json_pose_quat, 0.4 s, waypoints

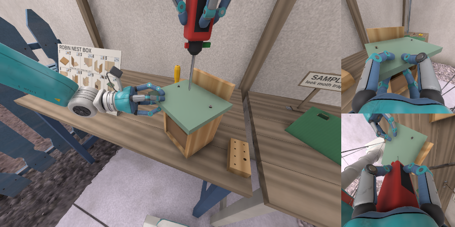R 422 24 1235, 0 2 -100, 37 -93 -2, 34, tips 0 -24 122, 22 0 122, 0 23 122, -26 0 122. L 426 103 1046, 27 -96 -1, -68 -20 70, 17, tips 0 18 122, 19 0 122, 0 -13 123, -13 0 122. Base. Head 12 42. Camera 158 18 1243, 73 16 -67, 21 -98 0
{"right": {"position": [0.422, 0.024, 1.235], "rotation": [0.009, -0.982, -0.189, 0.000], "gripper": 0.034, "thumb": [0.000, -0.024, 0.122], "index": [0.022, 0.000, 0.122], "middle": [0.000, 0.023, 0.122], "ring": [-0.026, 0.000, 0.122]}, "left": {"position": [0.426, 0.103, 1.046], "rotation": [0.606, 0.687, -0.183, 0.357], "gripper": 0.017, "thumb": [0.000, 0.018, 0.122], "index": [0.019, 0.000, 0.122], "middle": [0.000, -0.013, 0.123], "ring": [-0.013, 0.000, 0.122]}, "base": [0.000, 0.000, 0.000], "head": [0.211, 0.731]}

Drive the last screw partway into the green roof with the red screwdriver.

{"right": {"position": [0.486, 0.056, 1.229], "rotation": [0.008, -0.950, -0.311, -0.003], "gripper": 0.020, "thumb": [0.000, 0.015, 0.091], "index": [-0.025, -0.001, 0.073], "middle": [0.002, -0.025, 0.072], "ring": [0.025, -0.001, 0.071]}, "left": {"position": [0.426, 0.103, 1.047], "rotation": [0.605, 0.687, -0.177, 0.363], "gripper": 0.002, "thumb": [0.000, -0.013, 0.100], "index": [-0.027, -0.002, 0.065], "middle": [0.000, 0.030, 0.058], "ring": [0.030, -0.002, 0.062]}}
